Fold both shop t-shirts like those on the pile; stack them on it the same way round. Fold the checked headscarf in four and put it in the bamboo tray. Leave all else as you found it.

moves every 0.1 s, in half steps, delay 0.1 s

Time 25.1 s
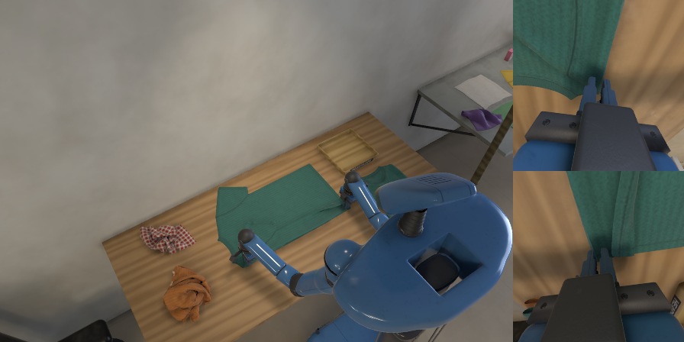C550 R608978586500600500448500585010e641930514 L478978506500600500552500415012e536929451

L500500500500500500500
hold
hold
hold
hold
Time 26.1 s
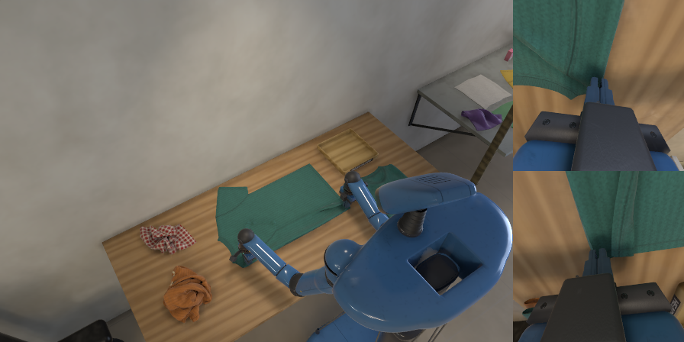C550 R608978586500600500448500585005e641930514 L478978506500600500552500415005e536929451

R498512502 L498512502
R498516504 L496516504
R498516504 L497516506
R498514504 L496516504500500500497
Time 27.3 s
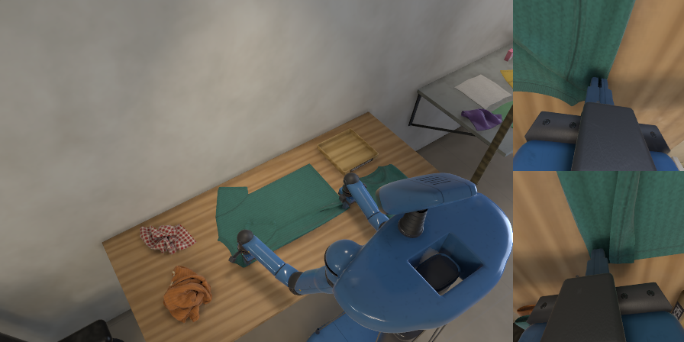C550 R607983587500600500448500585000e641930515 L477983508500600500552500415004e535928453

hold
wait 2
R500504498 L502506498
R503504494 L503506494
R507504489 L507506489
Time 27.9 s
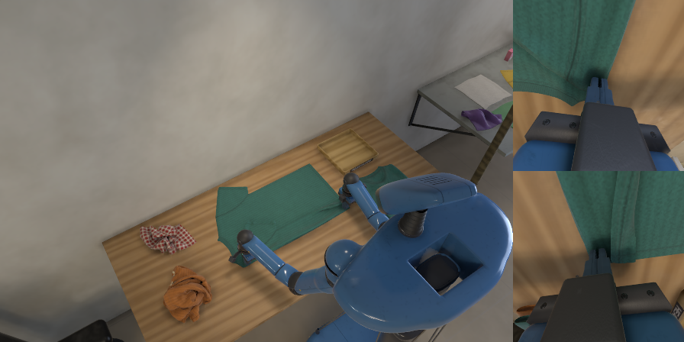C550 R607983587500600500448500586004e641930515 L477983507500600500552500415004e535928452

R510504483 L510506483
R512504479 L514506479
R516504474 L516506474
R517504470 L517506470
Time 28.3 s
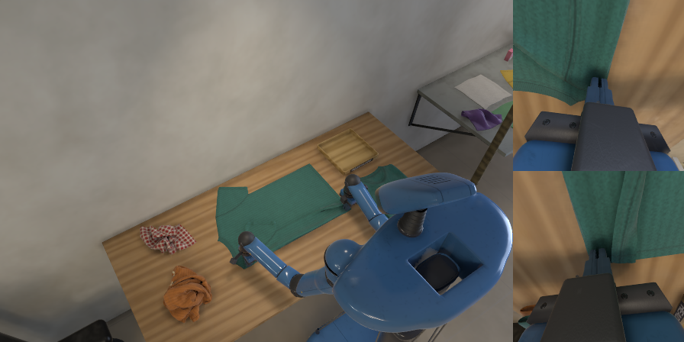C550 R609983585500600500448499586004e642931512 L478983505500600500552500415004e537929450

R517504468 L519506468
R517504470 L519506468
R518504474 L517506472
R514504477 L516506476
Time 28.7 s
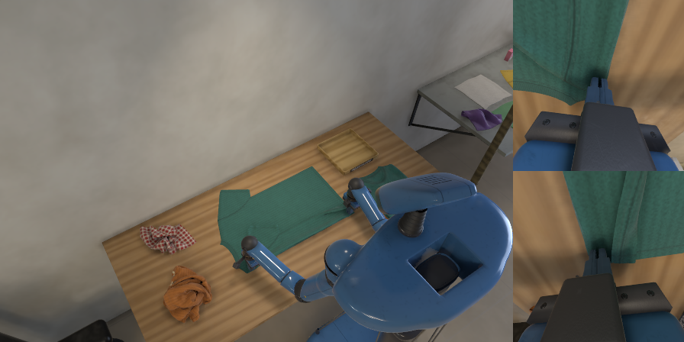C550 R612983579499600501448499586004e645934506 L482983499500600500552500415004e541932446

R510504481 L512506481
R509504485 L509506485
R505504489 L507506489
hold
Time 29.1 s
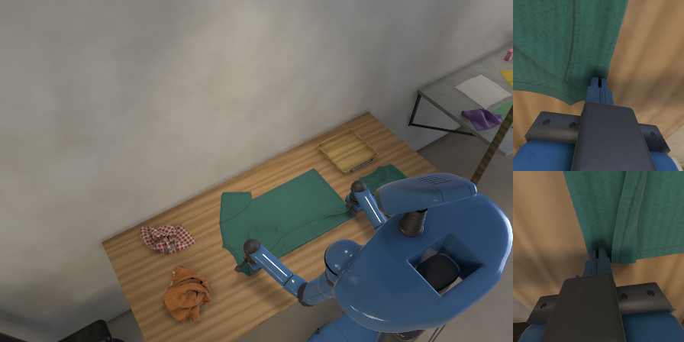C550 R615983575499600501448499586004e647935502 L484983495500600500552500415004e544933443

hold
L502506498
R502504496
R505504491 L505506491
R509504485 L509506485
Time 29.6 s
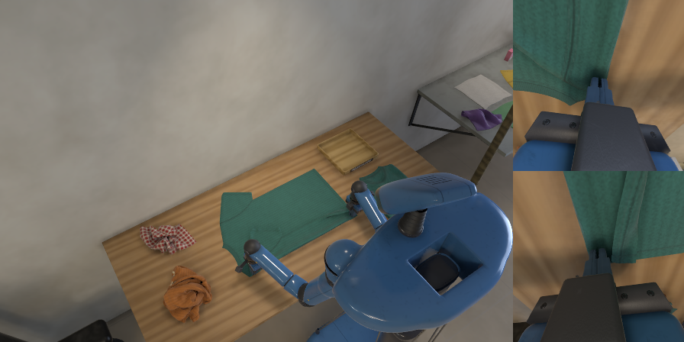C550 R615983575499600501448499586004e647935502 L484983495500600500552500415004e544934442

R510504481 L512506481
R512504479 L514506477
R514504477 L516506474
R515504472 L517506472
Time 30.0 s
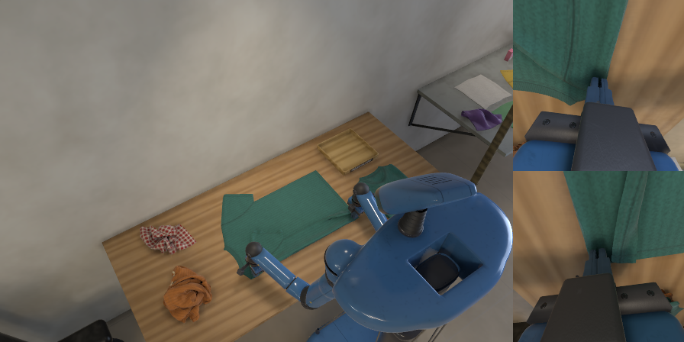C550 R617983571499600501448499585004e649936499 L487983491500600500552500415004e546935440

R517504470 L519506470
R521504466 L521506466
R522504462 L524506461
R524504459 L526506459
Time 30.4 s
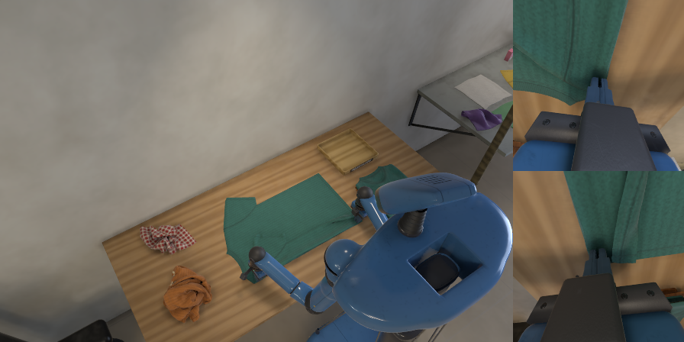C550 R621983565499600501448499585004e652937493 L490983485500600500552500415004e551936435

R526504457 L526506457
R526504455 L528506455
R526504455 L528506455
R526504455 L528506455
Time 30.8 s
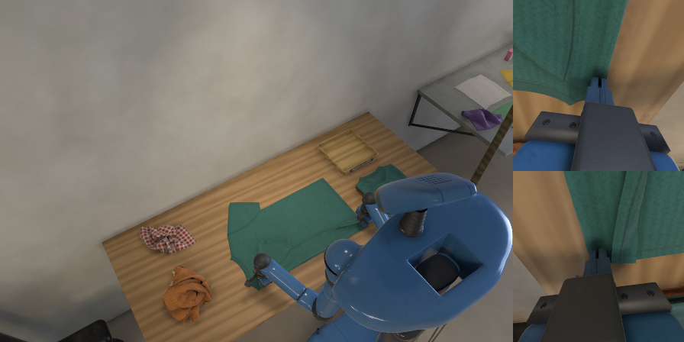C550 R626983556499600501448499586004e656938484 L496983476500600500552500415004e558938429

R526504457 L528506457
R524504459 L526504457
R522504462 L522504460
R521504464 L521506466
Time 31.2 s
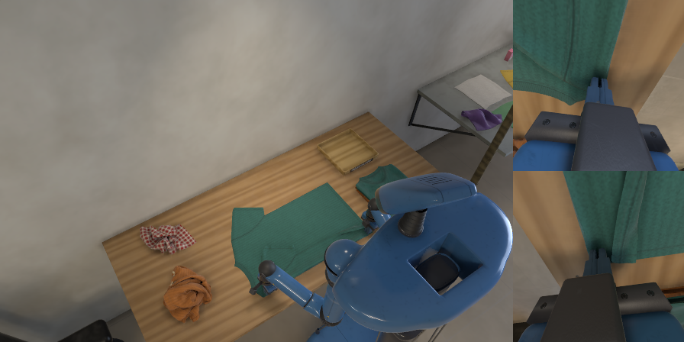C550 R632983548499600501448499586004e659938475 L501983468500600500552500415004e565938424

R519504468 L521506470
R517504472 L519504472
R516504474 L516504474
R512504477 L514506479
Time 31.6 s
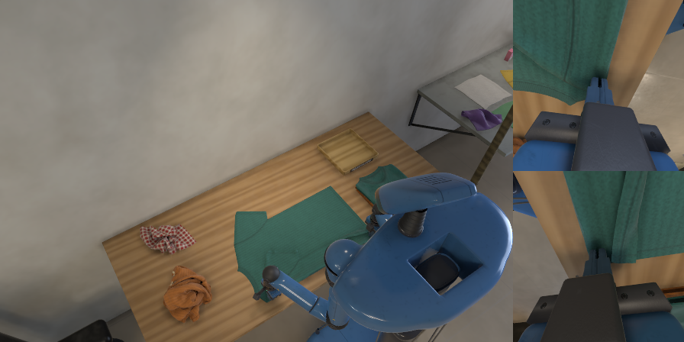C550 R635983542499600501448499585004e662937468 L505983462500600500552500415004e571938420

R510504481 L512504481
R510504483 L510504483
L507506489
hold
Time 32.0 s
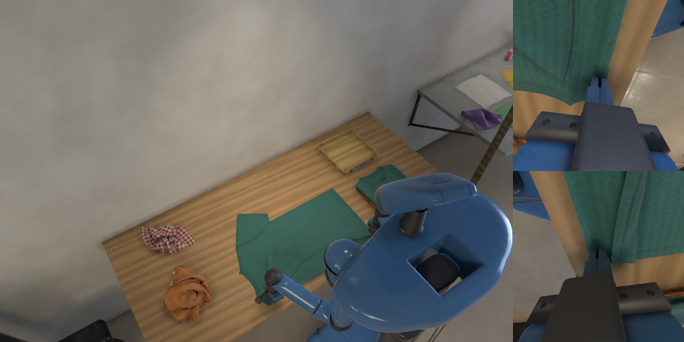C550 R637983538500600501448499586004e663936463 L507983458500600500552500415004e575938418

hold
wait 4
R500494500 L500490502502500500500
R496484504502498500500 L499476508504500502504
R495478507504498502500 L495468515504500504500
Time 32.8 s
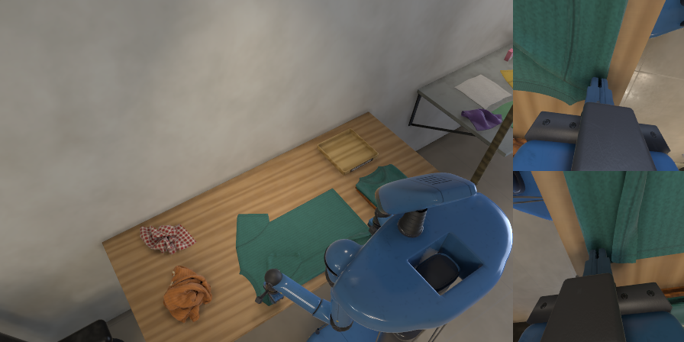C550 R637982538500600501448499585004e663936463 L507982459500600501552501415004e575938418

R495474509502500502504 L494468517504500504505
R493474513502500504500 L494474523
R491478515504500504505 L493480529502500502500
R490482519 L489482535502500502500
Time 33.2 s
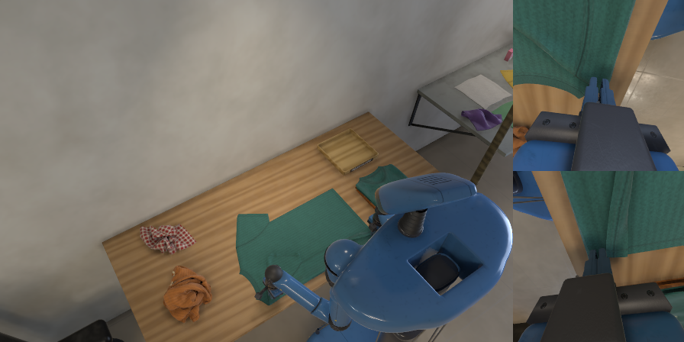C550 R636977540498600503448497585004e662937465 L506976462498600504552505415008e573938419

R486484523502500502500 L488482543502500500504
R481488528502500502500 L487482555502500500500
R479490534502500500505 L486484564502500502500
R476490541502500500500 L483486574504500502500
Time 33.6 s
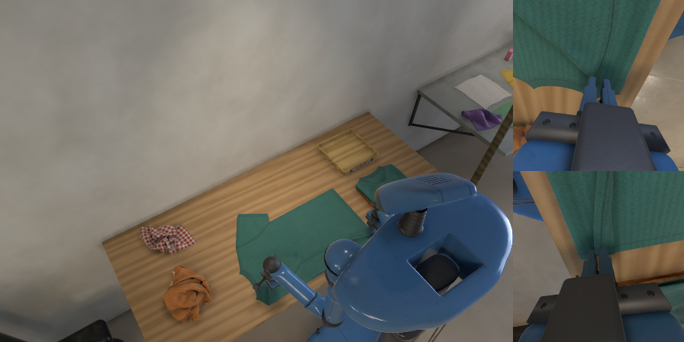C550 R633974545496600505448494585008e661938470 L503972472497600505552506415012e566938423

R472490547502500502500 L482486584504500502505
R469490551502500502500 L481486590
R465490556502500502505 L479488594502500502503
R465490558502500502500 L479490596
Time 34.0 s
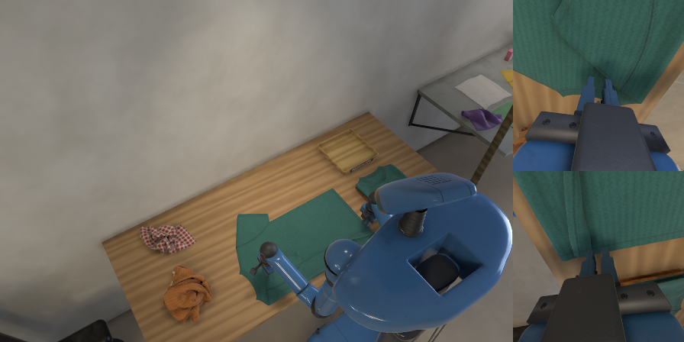C550 R626971557496600507448492585018e655938484 L499969493495600507552508415020e553936437

R465490558502500502504 L479490596504500500504
R467490555 L477490591502502500500
R469490553500500500503 L476490587498502498503
R471488549 L478492583496500496500
